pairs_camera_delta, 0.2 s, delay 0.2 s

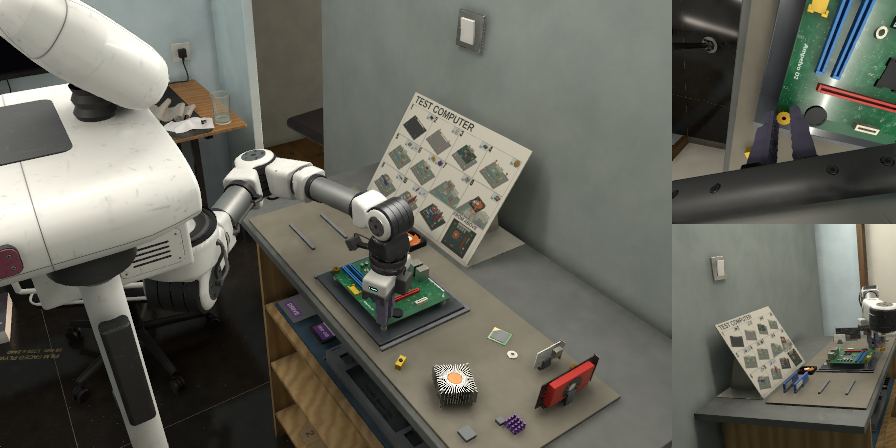R 95 177 1131, 0 83 56, 51 -48 72, 14. Base. Camera 827, 0 -84 -55

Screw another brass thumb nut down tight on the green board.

position x=+0 y=+0 z=+0 rotation rx=+0.0 ry=-1.7 rz=-1.1 grip=+15 | base forward=+0 left=+0 turn_left=+0.0
